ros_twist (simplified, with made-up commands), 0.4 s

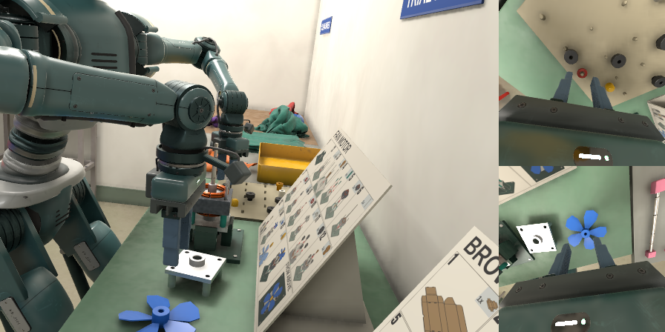R 361 -300 125, 1 1 -100, 1 -100 -1, 43. L 322 277 58, 0 0 -100, 76 -65 0, 35. Base. Camera 520 -864 421, -12 96 -27, 98 15 11

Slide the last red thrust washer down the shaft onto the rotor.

right_twist: {linear: {x: 0.000, y: 0.000, z: 0.000}, angular: {x: 0.00, y: 0.00, z: 0.00}}
right_gripper: {position: 0.043}
left_twist: {linear: {x: 0.001, y: -0.003, z: -0.053}, angular: {x: 0.00, y: -0.02, z: 0.03}}
left_gripper: {position: 0.035}
cmd_vel: {linear: {x: 0.000, y: 0.000}, angular: {z: 0.000}}
